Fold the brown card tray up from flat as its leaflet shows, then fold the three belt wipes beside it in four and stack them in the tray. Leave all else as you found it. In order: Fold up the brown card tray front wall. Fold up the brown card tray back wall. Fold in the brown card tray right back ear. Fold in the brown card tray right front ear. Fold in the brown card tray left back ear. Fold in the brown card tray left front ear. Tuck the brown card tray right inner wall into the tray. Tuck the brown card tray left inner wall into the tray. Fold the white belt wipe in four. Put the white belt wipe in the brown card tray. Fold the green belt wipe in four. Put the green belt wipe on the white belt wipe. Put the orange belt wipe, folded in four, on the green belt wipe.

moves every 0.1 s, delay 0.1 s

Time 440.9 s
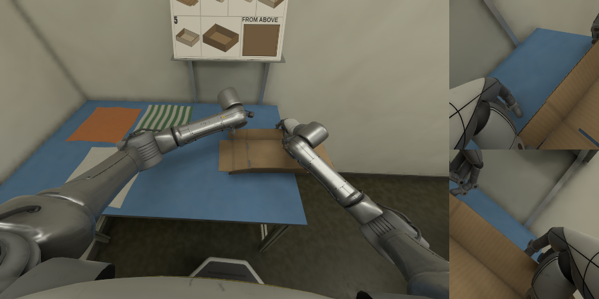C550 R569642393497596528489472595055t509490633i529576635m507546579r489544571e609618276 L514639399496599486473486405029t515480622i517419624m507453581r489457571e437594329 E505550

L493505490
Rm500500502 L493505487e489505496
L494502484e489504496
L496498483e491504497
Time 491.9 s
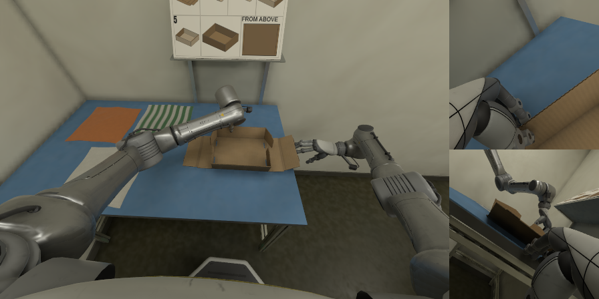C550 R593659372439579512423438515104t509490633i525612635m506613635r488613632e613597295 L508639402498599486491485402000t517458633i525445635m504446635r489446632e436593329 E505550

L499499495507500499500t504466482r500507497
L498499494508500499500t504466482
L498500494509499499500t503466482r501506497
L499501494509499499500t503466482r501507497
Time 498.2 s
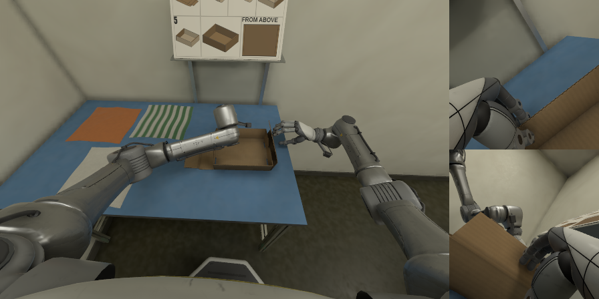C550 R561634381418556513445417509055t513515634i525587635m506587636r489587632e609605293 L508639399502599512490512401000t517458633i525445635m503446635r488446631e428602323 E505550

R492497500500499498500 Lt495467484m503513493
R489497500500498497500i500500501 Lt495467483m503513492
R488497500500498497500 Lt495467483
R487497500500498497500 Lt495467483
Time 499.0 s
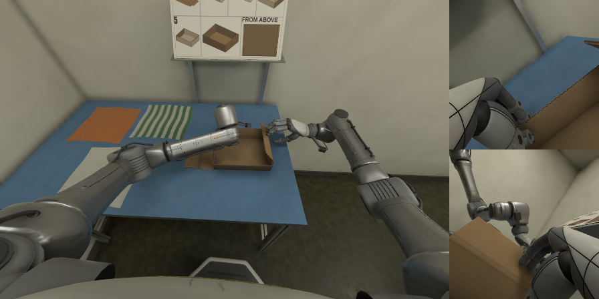C550 R554632381423564508436423506054t513515634i525585636m506587636r489587632e608603295 L508639399502599512490512401000t517458633i525445635m509446635r488446631e428602323 E505550

R488499500499499489500e504491505 Lt495467484m498503499
R488499500499499489500 Lt495468484m499507497
R489499500500499490500 Lt495468484m499508496
R491500500500499492500 Lt494468484
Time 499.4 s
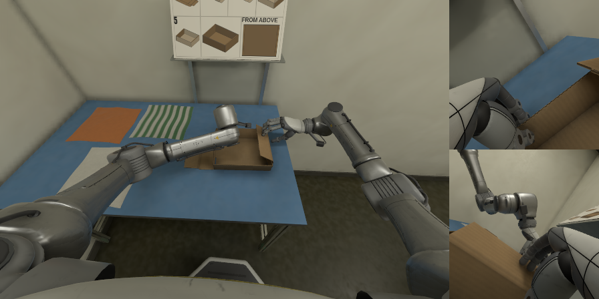C550 R550632382434575505425434506054t513515634i524587636m506584635r489587632e610600296 L508639399501599512490512401000t517458633i524445635m507445635r488446631e428602323 E505550

R494500499499499495500i501499500 Lt494468484m499507496
Rm500503501 Lt494468484
Lt494468484
R498501499m501503501 Lt494468484
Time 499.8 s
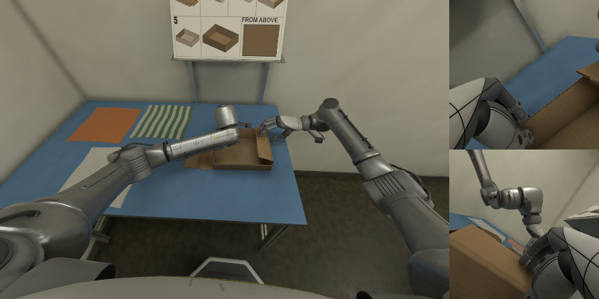C550 R549632382438579504422438506054t513515634i525586636m506585635r489587632e610599296 L508639399501599512490512401000t517458633i524445635m508445635r488446631e428602323 E505550

Rm501503501 Lt494468484
R497501499500500499500 Lt494468484
R496501499500499497500 Lt494468484
R495502499500499494500 Lt494468484
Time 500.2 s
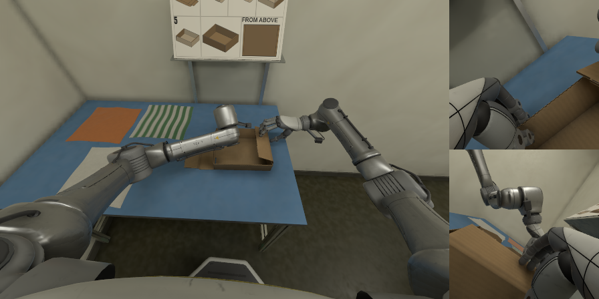C550 R548632382439579504421439506055t513515634i525586636m507586635r489587632e610599297 L508639399501599512490512401000t517458633i524445635m508445635r488446631e428602323 E505550

R494503500500499492500 Lt494468484
R494503500500499491500m500502502 Lt494468484i497519491
R495503500499499490500 Lt494468484
R495502500499499490500m499501501 Lt494468484
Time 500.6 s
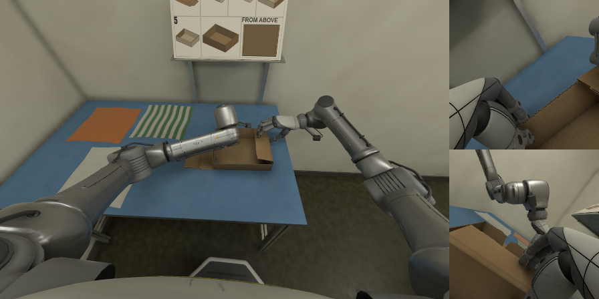C550 R547634382448585503415448505055t513515634i525586636m507588636r489587632e611597298 L508639399502599512490512401000t517458633i524445635m508445635r488446631e428602323 E505550

R496502500500499491500m499500500 Lt493468484
R496502499500499491500 Lt493468484
R497502499500499491500m500499500 Lt493468484
R497502500500500492500m500499500 Lt493468484m498508496
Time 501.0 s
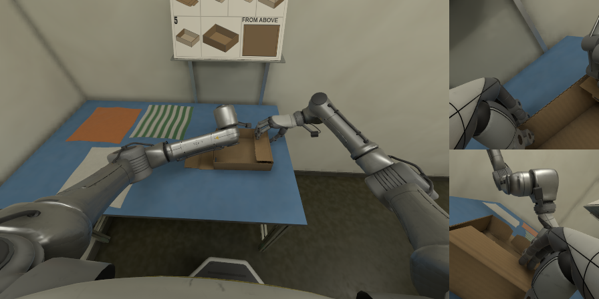C550 R546635382460592502408460504055t513515634i525586636m506588636r489587632e611594300 L508639399502599512490512401000t517458633i524445635m508445635r488446631e428602323 E505550

R497501500500500494500m500498500 Lt493469484
R498501499499500496500 Lt493469485
Lt493469484m499509495
R499501499500500499500 Lt493469485
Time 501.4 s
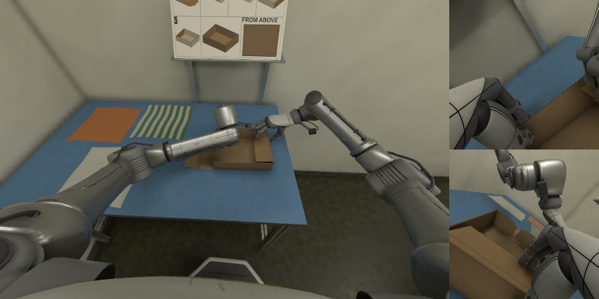C550 R546635382467594501406467504055t513515634i525586636m506587635r489587632e611592301 L508639399502599512490512401000t517458633i524445635m507445635r488446631e428602323 E505550

Lt493469485
Rm500499500 Lt493469484
Lt493469484
R499501499500500497500t501503500i500496500m500496500r500496500 Lt493469484
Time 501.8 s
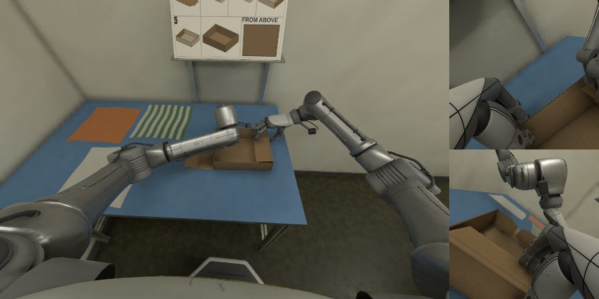C550 R546636382467594501406467504055t513515634i525586636m506586635r489587632e611593301 L508639399502599512490512401000t517458633i524445635m507445635r488446631e428602323 E505550

R497503499500500492500t501507500i500493500m500493500r500493500 Lt493469485
R497504499499500490500t502510500m500490500e498490508 Lt493469485i497518491
R498504499499500490500t500500499i500499500m500499500r500495500 Lt493469485
R499505499500500490500t500507499i499497499m500499499r500496500 Lt493469485
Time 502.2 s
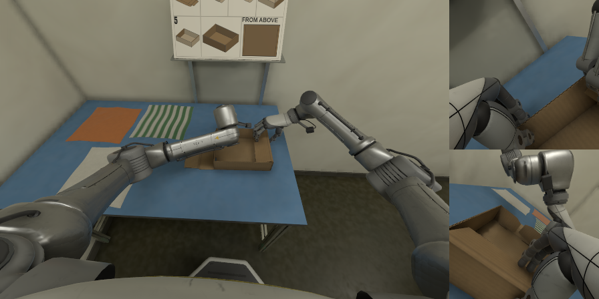C550 R545637382477597500403477504046t513519634i525580636m506582636r489581632e611589303 L508639399502599512490512401000t517458633i524445635m507445635r488446631e428602323 E505550

R499506499500500490500t500506499 Lt493469485
R500505499500500491500t500507500i499496500m500498500 Lt493469485
R501504500500500492500t500505500i500496500m500497500r500498500 Lt493469485
R501504500500500493500t500504500i500495500r500498500 Lt493469485
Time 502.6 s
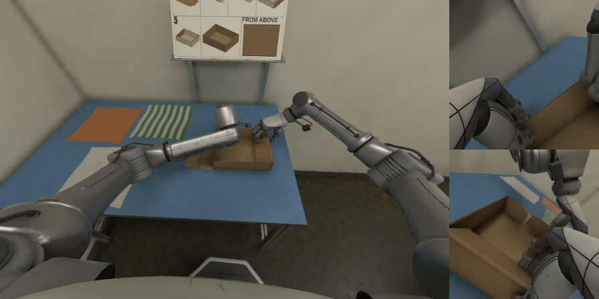C550 R546639382491600500400491504041t514523634i524579635m506582635r489577632e611587305 L508639399502599512490512401000t517458633i524445635m507445635r488446631e428602323 E505550

R501504500500500494500t499504499i500494499m500497499r500498500 Lt493469485
R501504500500500496500t499503499 Lt493469485
R501503499500500497500t499502499r500499500 Lt493469485r500508496
R501502499t499502500 Lt493469485
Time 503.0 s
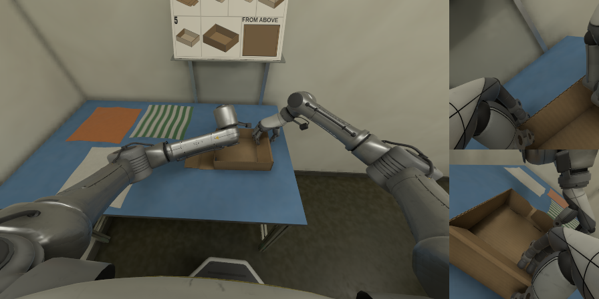C550 R547640382498600500400498504036t515526633i525577635m506579634r489575632e610586306 L509639399502599512490512401000t517458633i524445635m507445635r488446631e429602323 E505550

R501501500500500499500t498502500i499497500r500498500 Lt493469485
Rt498501500 Lt493469485m499509495
Rt499503499i500495499m500498500 Lt493469485
Rt498504499i500495499r500498499 Lt493469485
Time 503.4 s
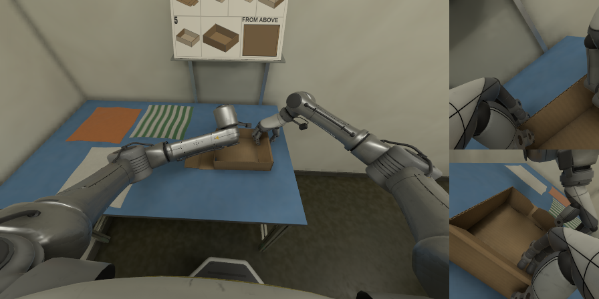C550 R547641382499600500400499504035t515526633i525576635m506579634r489574632e610586306 L509639399502599512490512401000t517458633i524445635m508445635r487446631e429602323 E505550

Rt498503499 Lt493469485
R501501499t498503500 Lt493469485
R502502499t498503500 Lt493469485
R502502500t498503500r500499500 Lt493469485
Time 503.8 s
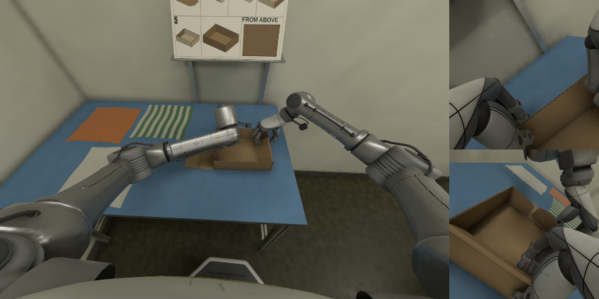C550 R547641382499600500400499504033t515527633i525576635m506577634r489573631e610586306 L509639399502599512490512401000t517458633i524445635m508445635r487446631e429602323 E505550

R503502500t498503499i499495499m500498500 Lt493469485
R504503500t497503499 Lt493469485
R504503500t497502499 Lt493469485
R504502500t500502500 Lt493469485
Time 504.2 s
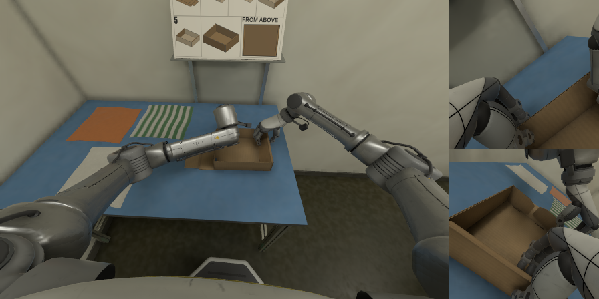C550 R548642382499600500400499504029t515530633i525575635m506576634r489573631e610587305 L509639399502599512490512401000t517458633i524445635m508445635r487446631e429602323 E505550

R504502500500500499500t500502500i500496500 Lt493469485
R504503500t499502500 Lt493469485
R504503500t499502500i499496500m500499501 Lt493469485i497517492
R503502500t499502500i499495499m500498500 Lt493469485m498510495
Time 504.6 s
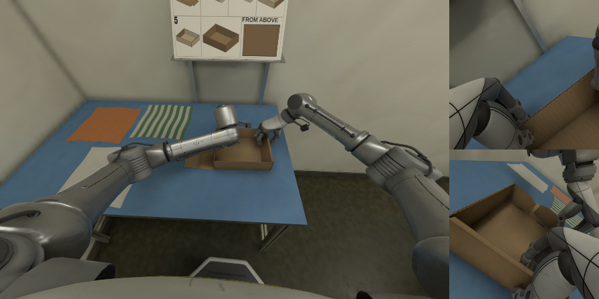C550 R549643382500600500400500503026t516532633i525574635m506575634r489573631e610587305 L509639399502599512490512401000t517458633i524445635m508445635r487446631e429602323 E505550

Rt500502500 Lt493469485i497518491
R503502500t500503499i499494499 Lt493469485i498519490
Rt500504499i499493499m500498500 Lt493469485i498518491m498510494
Rt499504499m500497500 Lt493469485i496516492
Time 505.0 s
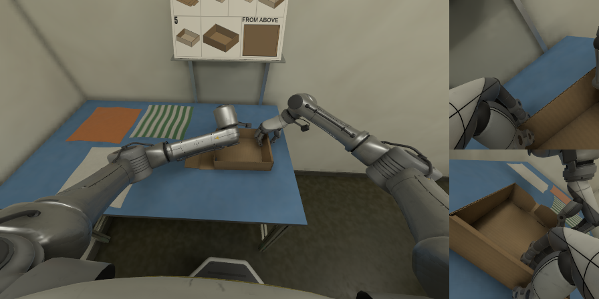C550 R550643382500600500400500503023t516535633i525574635m506575635r489573631e610587305 L509639399502599512490512401000t517458633i526445635m508445635r487446631e429602323 E505550

Rt499504499i499492498r500499500 Lt493469485
R500500499500500500500t499504499i499491498m500497499 L500499500500500500500t493469485i498520490m499511494
Rt499505499r500498500 Lt493469485i501522489
R500500499t500509498i499490498m500495499 Lt493469485i499520490
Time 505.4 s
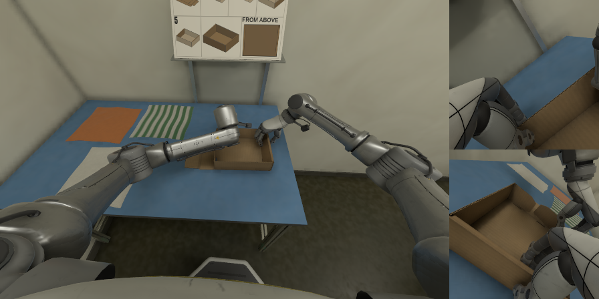C550 R549643382500600500400500503021t516536632i525572635m506573635r489573631e610587305 L509639399502599512490512401000t517458633i523445635m508446635r487446630e429602323 E505550

Rt500511497i499490498r500498500 Lt493469485i497516492m497509495
Rt500512496i499489498m500495499 Lt493468485i497515493
Rt501514495i499488497m500495499r500498499 Lt493468485i495513494m497510495
R501502499t501516495m500495499r500497499 Lt493468485i494512495m499510494
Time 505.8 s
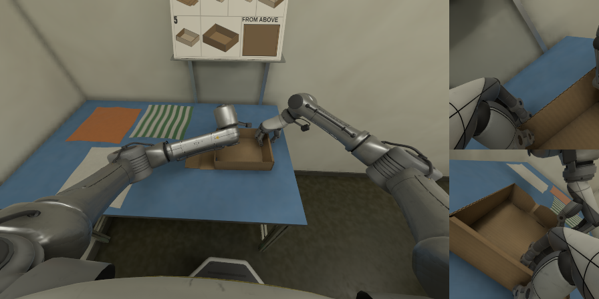C550 R549643382500600500400500503019t516536633i525571636m506572635r489571631e610587305 L509639399502599511490512401000t517458633i528445635m507446635r487447630e429602323 E505550

R502504498t501517494i499487496m500494498 L499500499t493468485i495514494m499511494
R502504498500500499500t501518494i498486496r500498500 Lt493469485i497518492r502508495
R502505498t501519493 Lt493469485
Rt501519493i498485496m500494498 Lt493469485i497518491m499512493
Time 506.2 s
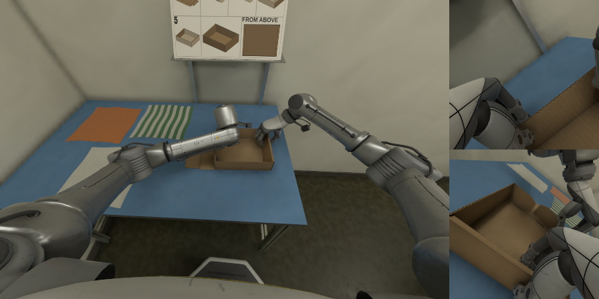C550 R550643382500600500400500503018t516537633i525571635m506571635r489571631e610587305 L509639399502599512490512401000t517458633i523444635m506445635r489446630e429602323 E505550

Rt501520492r500497499 Lt493469485i498520490
Rt502521492i498484495m500493498 Lt493469485i498519491m501512493
Rt502522491i498483495 Lt493469485i497517492m503513492r500507496
Rt502523491 Lt493468484
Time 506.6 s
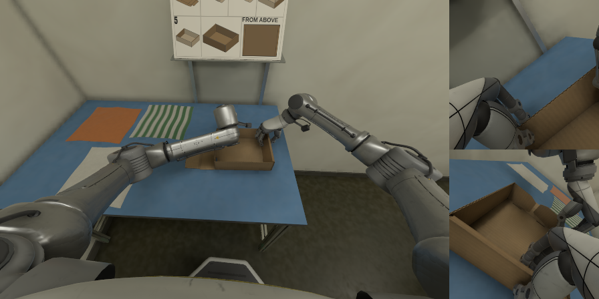C550 R550643382500600500400500503018t516537632i525570635m506571635r489570631e610587305 L509639399502599511490512401000t517458633i524445635m502446635r489447630e429602323 E505550

Rt502524490i498482494m500492498 Lt493469484i498519490
Rt502525490 Lt493469485i499521489m499510494
Rt502526489i498481494 Lt493469485i499520490m498510495
Rt502527488m500492497 Lt493468485i497517492m497509495r500507496
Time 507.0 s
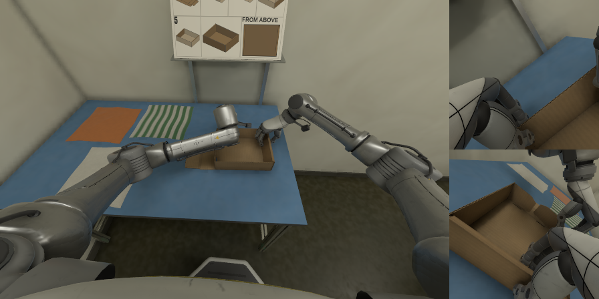C550 R550643382500600500400500503017t516537633i525570635m506571635r489570631e610587305 L509639399502599511490512401000t517458633i524445635m509446635r489447630e429602323 E505550

Rt503528487i498480493m500491497r500497499 Lt493468484i497515493
R501506498t503529487 Lt493468484i496514493m498510494
Rt503530487i497479493 Lt493468484i494510495m500511493r501506496
Rt503531486m499490497 Lt493468485
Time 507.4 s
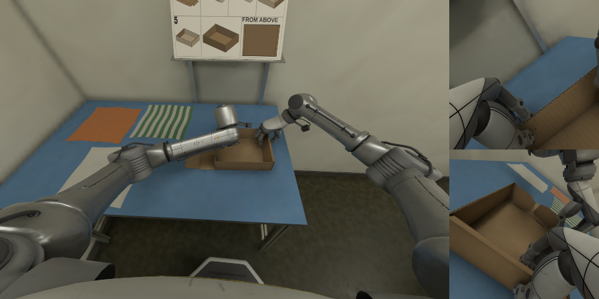C550 R550643382499600500400499503017t517537632i526570635m507571635r489570631e610587305 L509639399502599511490512401000t517458633i528445635m506446635r488446630e429602323 E505550

Rt503532485i497478492r500496499 Lt493469485i495514493m499510494
R501505498500500500500t503532485i497478492 Lt493469485i495516493m496509495
R502503499500500502500t503532485 Lt493469485
R502502498500500504500t503532485 Lt493469485i495515493m498511494
